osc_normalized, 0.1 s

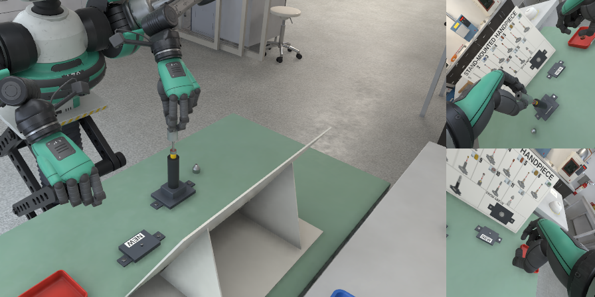R 530 -237 153, 3 6 -100, 100 0 3, 11, tips 17 28 106, 17 66 107, 7 44 74, -10 40 66, -21 40 59. L 501 10 207, 0 -2 -100, -94 34 0, 12, tips 16 -32 124, 24 -58 126, 6 -60 125, -10 -43 56, -22 -42 51. Base. Camera 1066 -528 656, -51 66 -55, 76 64 6

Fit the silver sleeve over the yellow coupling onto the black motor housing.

[0.000, 0.000, 0.000, 0.000, 0.000, 0.000, 0.77, 0.000, 0.000, 0.000, 0.000, 0.000, 0.000, 0.000, 0.000, 0.000, 0.000, 0.000, 0.000, 0.000, 0.000, 0.000, -0.002, 0.004, -0.022, 0.000, 0.000, 0.000, 1.00, 0.000, 0.000, 0.000, 0.000, 0.000, 0.000, 0.000, 0.000, 0.000, 0.000, 0.000, 0.000, 0.000, 0.000, 0.000, 0.000, 0.000, 0.000]
